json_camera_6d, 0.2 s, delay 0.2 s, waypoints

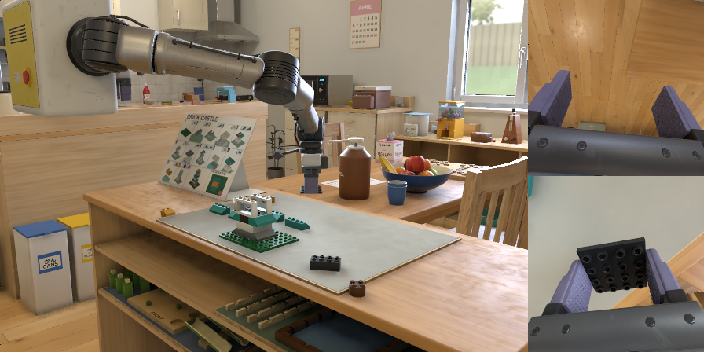R 139 32 1486, 1 98 20, 8 -20 98, 63. L -547 -302 1911, 1 98 20, 62 15 -77, 94. Base. Camera 413, -1 -98 -20
{"right": {"position": [0.139, 0.032, 1.486], "rotation": [-0.997, -0.001, 0.077, 0.075, -0.197, 0.977], "gripper": 0.063}, "left": {"position": [-0.547, -0.302, 1.911], "rotation": [0.784, -0.130, 0.607, 0.620, 0.151, -0.770], "gripper": 0.094}, "base": [0.000, 0.000, 0.000]}

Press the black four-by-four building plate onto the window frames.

{"right": {"position": [0.089, 0.009, 1.400], "rotation": [-0.944, -0.061, 0.323, 0.329, -0.189, 0.925], "gripper": 0.050}, "left": {"position": [-0.547, -0.302, 1.910], "rotation": [0.784, -0.129, 0.607, 0.620, 0.152, -0.770], "gripper": 0.094}, "base": [0.000, 0.000, 0.000]}
